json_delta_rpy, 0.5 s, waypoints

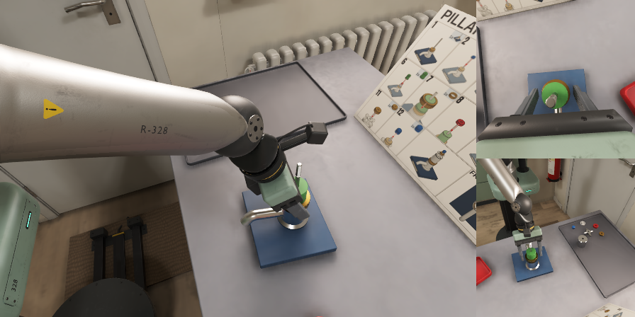R 673 -57 97, 43 -5 -90, -12 -99 -1, 69. Base. Camera 527 -292 530, 13 63 -76, 95 -31 -9

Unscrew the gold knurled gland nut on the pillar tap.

{"arm": {"position": {"x": 0.8, "y": -0.1, "z": 0.9}, "rotation": {"roll": -0.4, "pitch": -0.4, "yaw": -58.3}}}
